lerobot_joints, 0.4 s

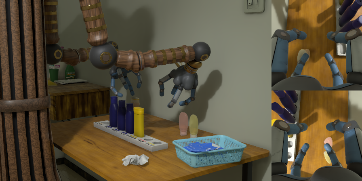R joints -32 9 41 90 32 -108 32, 554 -105 185, -13 61 -78, 80 -40 -44, 79, tips 0 -49 179, 50 0 179, 0 50 178, -50 0 179. L joints -3 -4 27 101 42 -104 38, 495 252 180, 11 -63 -77, -61 -66 45, 86, tips 0 53 179, 53 0 179, 0 -53 178, -53 0 179. Torso joints 572. Camera -340 -1623 495, 42 90 -15, 91 -42 -1
{"right_j1.pos": -32.0, "right_j2.pos": 8.6, "right_j3.pos": 41.2, "right_j4.pos": 90.3, "right_j5.pos": 32.1, "right_j6.pos": -108.4, "right_j7.pos": 32.5, "right_grip.pos": 41, "right_thumb_x.pos": 0.0, "right_thumb_y.pos": -49.3, "right_thumb_z.pos": 178.6, "right_index_x.pos": 49.8, "right_index_y.pos": 0.3, "right_index_z.pos": 178.7, "right_middle_x.pos": -0.4, "right_middle_y.pos": 49.6, "right_middle_z.pos": 178.4, "right_ring_x.pos": -50.1, "right_ring_y.pos": 0.0, "right_ring_z.pos": 179.0, "left_j1.pos": -2.8, "left_j2.pos": -4.5, "left_j3.pos": 26.9, "left_j4.pos": 101.1, "left_j5.pos": 41.6, "left_j6.pos": -104.2, "left_j7.pos": 38.4, "left_grip.pos": 44, "left_thumb_x.pos": 0.0, "left_thumb_y.pos": 52.7, "left_thumb_z.pos": 178.5, "left_index_x.pos": 52.7, "left_index_y.pos": 0.1, "left_index_z.pos": 178.6, "left_middle_x.pos": 0.1, "left_middle_y.pos": -53.1, "left_middle_z.pos": 178.2, "left_ring_x.pos": -52.8, "left_ring_y.pos": -0.1, "left_ring_z.pos": 178.6, "t1.pos": 572.4}

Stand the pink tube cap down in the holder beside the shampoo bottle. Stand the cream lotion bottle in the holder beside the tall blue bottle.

{"right_j1.pos": -25.7, "right_j2.pos": 18.5, "right_j3.pos": 39.8, "right_j4.pos": 76.2, "right_j5.pos": 22.4, "right_j6.pos": -105.5, "right_j7.pos": 24.4, "right_grip.pos": 41, "right_thumb_x.pos": 0.0, "right_thumb_y.pos": -49.3, "right_thumb_z.pos": 178.6, "right_index_x.pos": 49.9, "right_index_y.pos": 0.3, "right_index_z.pos": 178.6, "right_middle_x.pos": -0.4, "right_middle_y.pos": 49.4, "right_middle_z.pos": 178.4, "right_ring_x.pos": -50.0, "right_ring_y.pos": -0.1, "right_ring_z.pos": 178.3, "left_j1.pos": 0.6, "left_j2.pos": 6.6, "left_j3.pos": 30.0, "left_j4.pos": 89.7, "left_j5.pos": 34.0, "left_j6.pos": -109.4, "left_j7.pos": 28.9, "left_grip.pos": 44, "left_thumb_x.pos": 0.0, "left_thumb_y.pos": 52.7, "left_thumb_z.pos": 178.5, "left_index_x.pos": 53.3, "left_index_y.pos": -0.1, "left_index_z.pos": 178.5, "left_middle_x.pos": 0.2, "left_middle_y.pos": -52.9, "left_middle_z.pos": 178.1, "left_ring_x.pos": -52.9, "left_ring_y.pos": -0.2, "left_ring_z.pos": 178.5, "t1.pos": 572.4}
